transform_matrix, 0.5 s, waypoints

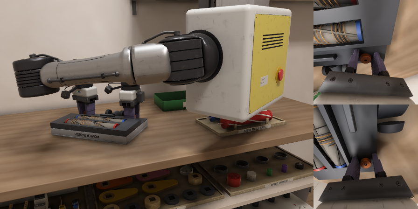R 368 94 48, 0 0 -100, 42 -91 0, 34. L 554 166 48, 0 0 -100, 100 8 0, 34. Base. Camera -332 734 352, 64 -72 -27, -75 -66 -3
right matrix: 0.907 0.420 -0.003 0.368 0.420 -0.907 -0.001 0.094 -0.004 0.000 -1.000 0.048; gripper: 0.034
left matrix: -0.076 0.997 0.003 0.554 0.997 0.076 -0.003 0.166 -0.003 0.003 -1.000 0.048; gripper: 0.034
base: 0.000 0.000 0.000

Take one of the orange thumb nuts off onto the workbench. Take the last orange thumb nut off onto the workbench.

right matrix: 0.782 -0.623 -0.002 0.367 -0.623 -0.782 0.002 0.094 -0.003 0.000 -1.000 0.048
left matrix: 0.860 0.511 0.006 0.554 0.511 -0.860 -0.003 0.166 0.004 0.006 -1.000 0.048
base: 0.000 0.000 -0.001
